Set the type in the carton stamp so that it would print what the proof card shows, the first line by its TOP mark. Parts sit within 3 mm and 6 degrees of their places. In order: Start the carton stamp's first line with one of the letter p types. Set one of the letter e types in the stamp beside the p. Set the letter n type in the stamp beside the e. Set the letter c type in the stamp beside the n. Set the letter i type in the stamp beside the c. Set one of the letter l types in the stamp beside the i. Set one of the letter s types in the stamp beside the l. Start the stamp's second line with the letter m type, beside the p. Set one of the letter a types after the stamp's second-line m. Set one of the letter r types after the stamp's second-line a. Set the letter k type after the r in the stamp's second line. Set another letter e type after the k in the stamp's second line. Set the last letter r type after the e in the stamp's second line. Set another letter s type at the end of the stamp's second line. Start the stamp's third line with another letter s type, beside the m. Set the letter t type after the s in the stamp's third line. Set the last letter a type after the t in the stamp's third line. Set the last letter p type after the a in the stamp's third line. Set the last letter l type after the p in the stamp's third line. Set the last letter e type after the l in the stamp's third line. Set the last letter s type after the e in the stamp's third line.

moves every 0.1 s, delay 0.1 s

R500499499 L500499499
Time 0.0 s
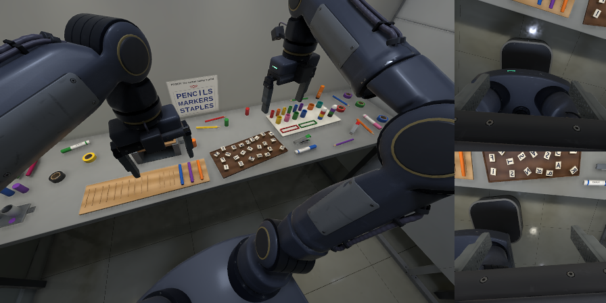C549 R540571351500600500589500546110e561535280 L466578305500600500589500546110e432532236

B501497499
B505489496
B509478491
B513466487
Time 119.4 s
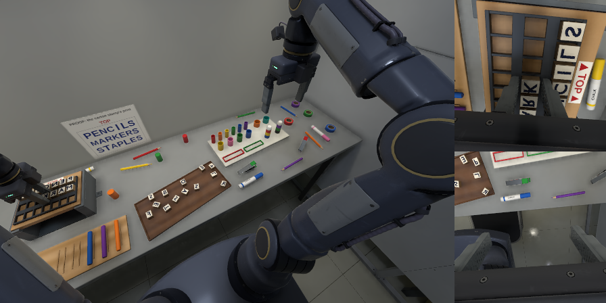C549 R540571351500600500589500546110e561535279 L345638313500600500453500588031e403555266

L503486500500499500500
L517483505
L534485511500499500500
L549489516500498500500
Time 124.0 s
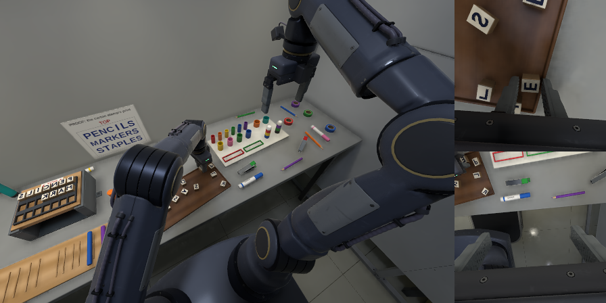C549 R540571351500600500589500546110e561535279 L472658357500600500431500572031e468563288

hold
hold
hold
hold
L499492498
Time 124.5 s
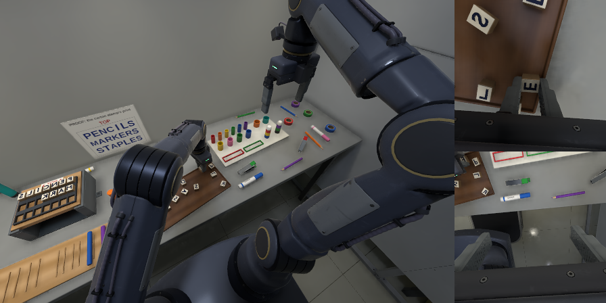C549 R540571351500600500589500546110e561535279 L472658357500600500431500572023e468563288

L498483498
L490472496
L479465492
L463466485500501500500
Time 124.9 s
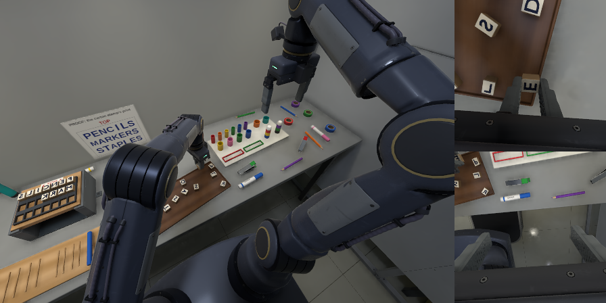C549 R540571351500600500589500546110e561535279 L468648356500600500431500572023e465558284

L449471481
L443478479500502500500
L440482478500503500500
L440486477500504500500
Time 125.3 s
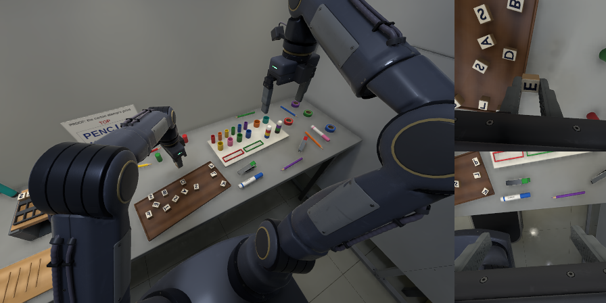C549 R540571351500600500589500546110e561535279 L444638348500600500433500574023e452548276

L441488478499504500500
L439488478499504500500
L438489477500504500500
L441491477500505500500
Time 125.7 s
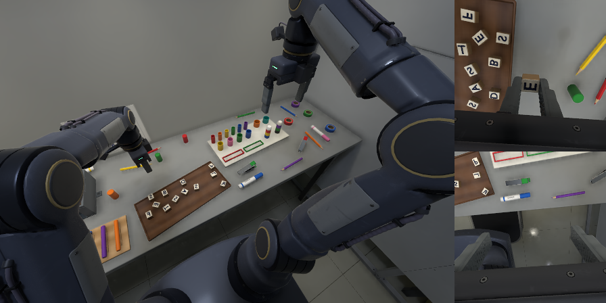C549 R540571351500600500589500546110e561535279 L419633338501600500438500578023e439543269

L439492477500505501500
L439493478500504501500
L439493478500504500500
L440494478500504500500
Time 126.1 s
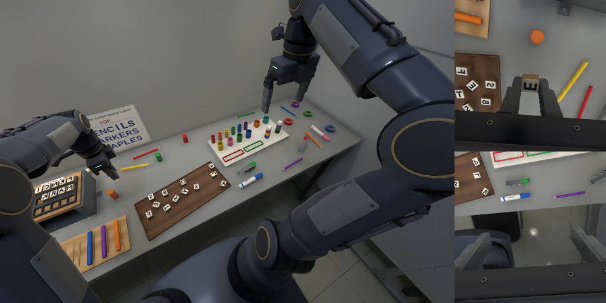C549 R540571351500600500589500546110e561535279 L393630329500600500444500583023e427543264

L438495477500504500500
L439496477500504500500
L440497478500504501500
L440498478500504501500
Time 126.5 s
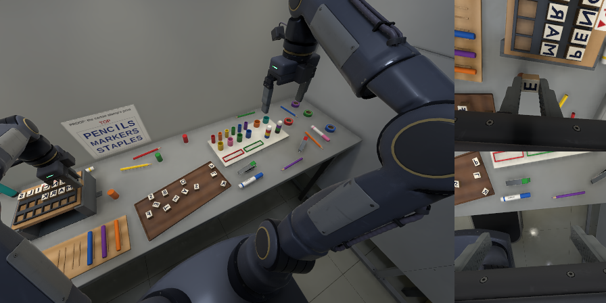C549 R540571351500600500589500546110e561535279 L366628319500600500449501586023e415546263

L442500478500504500500
L447502480500503500500
L457504484
L470505488500501501500
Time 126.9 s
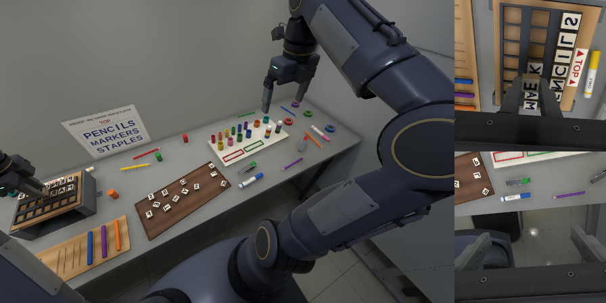C549 R540571351500600500589500546110e562535279 L343629311501600499452501588023e403554264

L484505494
L494503497
L499501499
hold
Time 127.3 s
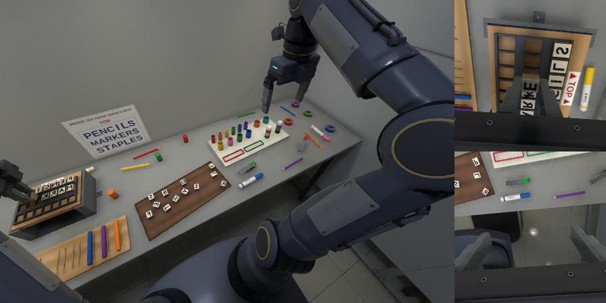C549 R540571351500600500589500546110e562535279 L339631310500600499453500588023e401556265

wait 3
L501499499
hold
L501499499
hold
hold
L501506500501500500500
L501513501
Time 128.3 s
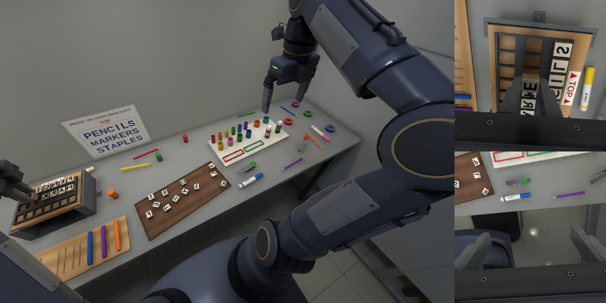C549 R540571351500600500589500546110e561535279 L339631310500600500453500588023e401556265

L501514500
L501512499
L501512499
L501512499
